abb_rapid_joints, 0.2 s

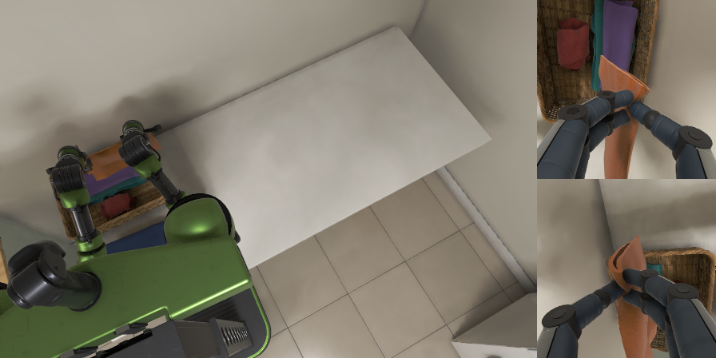R joints -17 12 122 -17 -74 -166, 605 -111 357, 37 -1 -93, -93 3 -37, 0, tips 0 -10 144, 12 4 146, -12 3 145. L joints -18 13 121 -18 -74 -165, 605 103 356, 37 1 -93, 93 3 37, 0, tips 0 11 144, 12 -1 145, -12 -2 146. Torso joints 744. Base. Camera -167 -296 1560, 34 -12 -93, -41 -91 -3
T_ROB_R: MoveAbsJ [-16.9,12.5,121.6,-17.2,-74.1,-166.1], vmax, fine, tool0;
T_ROB_R: g_MoveTo 0.0;
T_ROB_R: Set_thumb [0.0,-10.2,143.8];
T_ROB_R: Set_index [11.5,4.1,145.7];
T_ROB_R: Set_middle [-11.5,2.7,145.5];
T_ROB_L: MoveAbsJ [-18.3,12.7,121.1,-18.3,-74.0,-165.0], vmax, fine, tool0;
T_ROB_L: g_MoveTo 0.0;
T_ROB_L: Set_thumb [0.0,11.0,143.7];
T_ROB_L: Set_index [11.5,-1.4,145.3];
T_ROB_L: Set_middle [-11.5,-1.7,145.6];
Set_torso [744.0];
Set_base [0.0,0.0,0.0];

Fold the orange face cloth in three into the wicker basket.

T_ROB_R: MoveAbsJ [-16.9,12.4,121.7,-17.2,-74.1,-166.1], vmax, fine, tool0;
T_ROB_R: Set_thumb [0.0,18.0,126.5];
T_ROB_R: Set_index [11.5,-18.3,132.7];
T_ROB_R: Set_middle [-11.5,-19.3,132.4];
T_ROB_L: MoveAbsJ [-18.3,12.7,121.1,-18.4,-74.1,-165.0], vmax, fine, tool0;
T_ROB_L: g_MoveTo 0.2;
T_ROB_L: Set_thumb [0.0,-16.6,127.3];
T_ROB_L: Set_index [11.5,20.1,132.0];
T_ROB_L: Set_middle [-11.5,20.8,132.2];
Set_base [4.8,37.8,-0.1];
